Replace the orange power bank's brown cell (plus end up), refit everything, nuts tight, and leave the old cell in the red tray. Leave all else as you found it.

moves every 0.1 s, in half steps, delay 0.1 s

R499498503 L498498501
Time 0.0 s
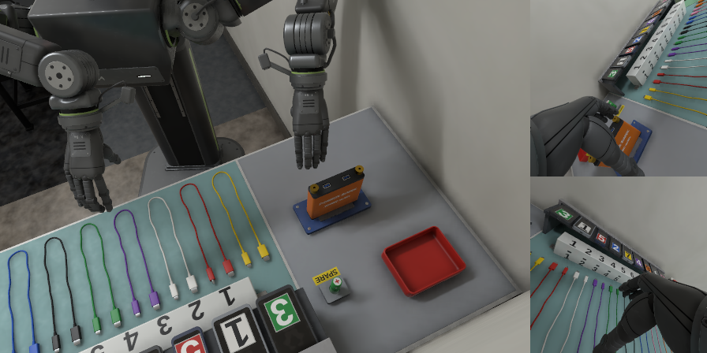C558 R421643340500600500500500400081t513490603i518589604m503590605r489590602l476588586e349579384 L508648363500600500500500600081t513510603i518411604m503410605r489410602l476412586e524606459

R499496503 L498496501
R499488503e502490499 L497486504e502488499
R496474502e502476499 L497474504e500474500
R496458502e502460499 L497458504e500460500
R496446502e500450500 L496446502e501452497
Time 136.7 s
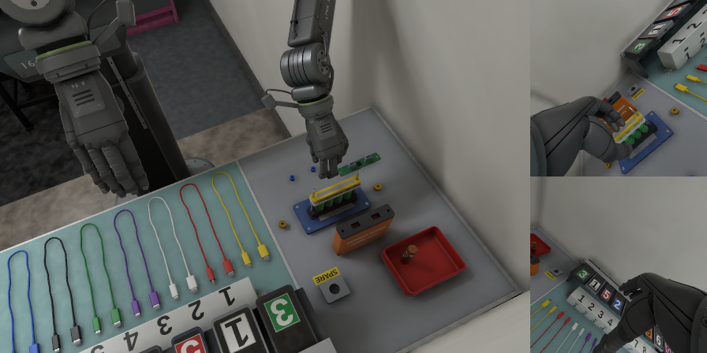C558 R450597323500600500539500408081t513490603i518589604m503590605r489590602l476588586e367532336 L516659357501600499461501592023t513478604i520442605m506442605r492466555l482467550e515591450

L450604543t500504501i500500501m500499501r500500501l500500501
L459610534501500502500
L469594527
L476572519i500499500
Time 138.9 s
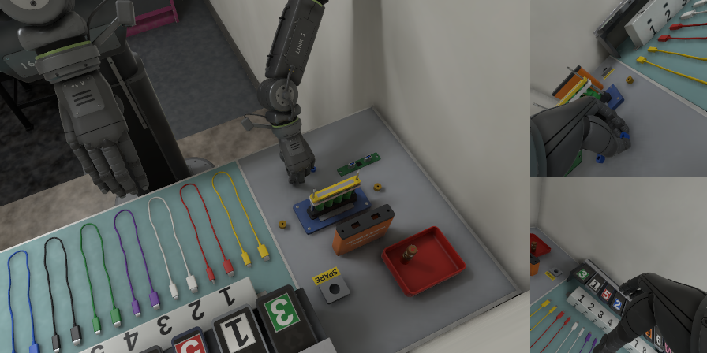C558 R450597323500600500539500408081t513490603i518589604m503590605r489590602l476588586e367532336 L504688368501600500460500592006t512473605i521455606m506454606r492466555l482467550e515600447

Lt502486495
Lr500500497l501500498
Lt501489496i499506498m500505498l501499498
Lt501491497r500500498
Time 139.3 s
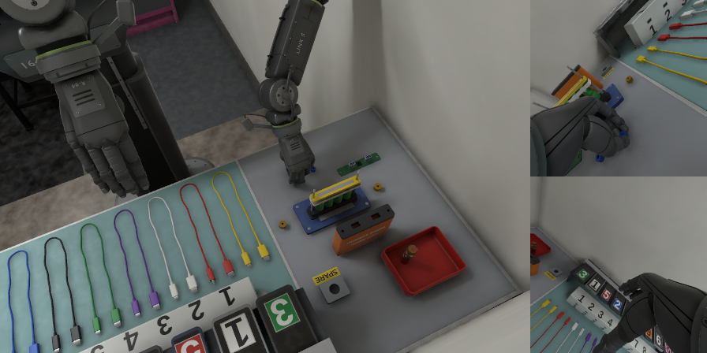C558 R450597323500600500539500408081t513490603i518589604m503590605r489590602l476588586e367532336 L504688368501600500460500592003t513469604i520454605m505453605r492466553l482467548e515600447

Li498507498r500500498l500500498
hold
Li498506498r500500498l500500498
hold
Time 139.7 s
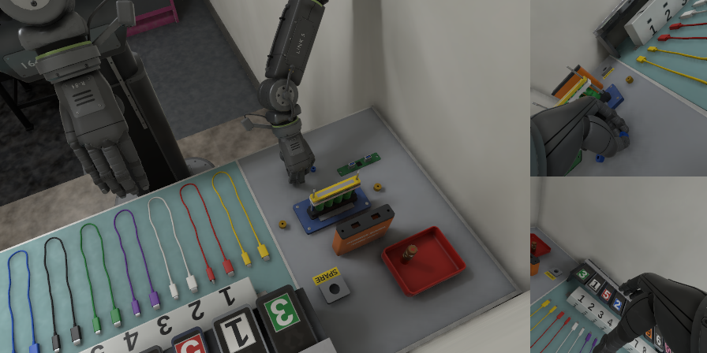C558 R450597323500600500539500408081t513490603i518589604m503590605r489590602l476588586e367532336 L504688368501600500460500592003t513470604i520454606m505454605r492466551l482466546e515600447

L497500499r500500498l500500498
hold
hold
Lr499499499l500499499
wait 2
L498480501
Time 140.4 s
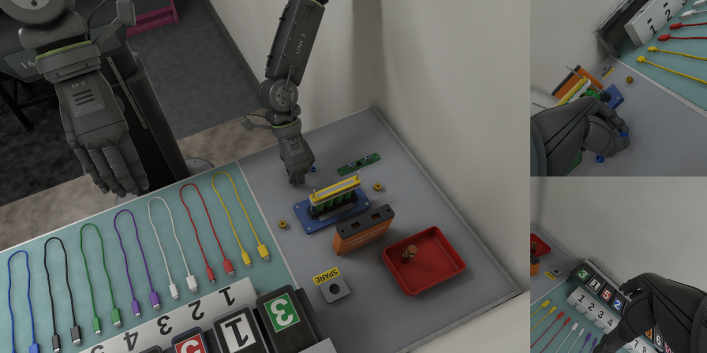C558 R450597323500600500539500408081t513490603i518589604m503590605r489590602l476588586e367532336 L504688368501600500460500592003t513470604i520455605m505454605r491466548l482465543e515600447

L497458499r500499499
L500434496
L501418488
L507402478
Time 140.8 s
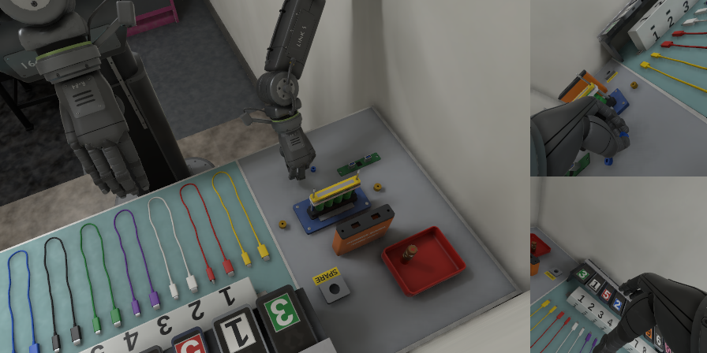C558 R450597323500600500539500408081t513490603i518589604m503590605r489590602l476588586e367532336 L504682367501600500460500592003t513470604i520455606m505454605r491465547l482465543e515597448

L511386465
L516380452
L521382440
L527414421
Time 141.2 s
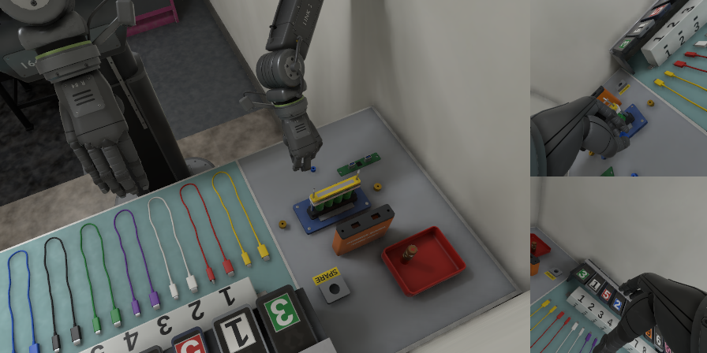C558 R450597323500600500539500408081t513490603i518589604m503590605r489590602l476588586e367532336 L507664361501600500460500592003t513470604i520455606m505454605r491465547l482465543e515592451

L534450409e514528435
L532482414e513530428
L525498431
L513502460
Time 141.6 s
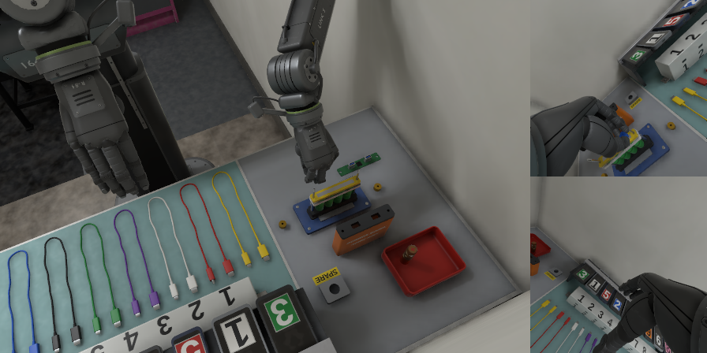C558 R450597323500600500539500408081t513490603i518589604m503590605r489590602l476588586e367532336 L512655347500600501460499592003t513470604i520455606m505454605r491465547l482465543e517595442

L504502482
hold
hold
hold
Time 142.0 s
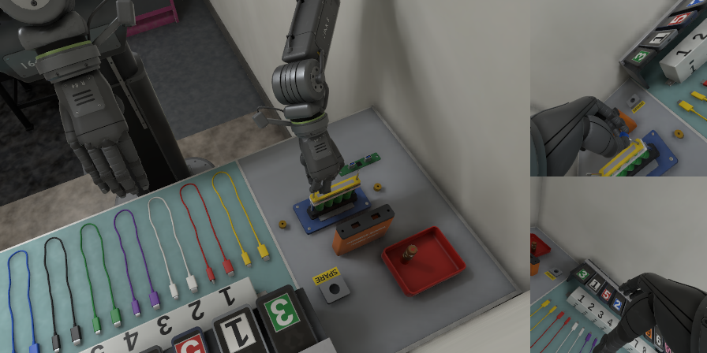C558 R450597323500600500539500408081t513490603i518589604m503590605r489590602l476588586e367532336 L514656343501600501460500592003t513470604i520455606m505454605r491465547l482465543e518597438

hold
L498506501
L498512501
L499516503
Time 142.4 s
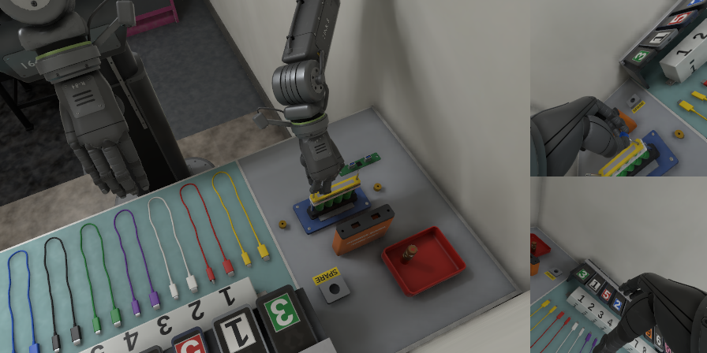C558 R450597323500600500539500408081t513490603i518589604m503590605r489590602l476588586e367532336 L514657343501600500460500592003t513470604i520455606m505454605r491465547l482465543e518597438

L496514502
L496510502
hold
hold
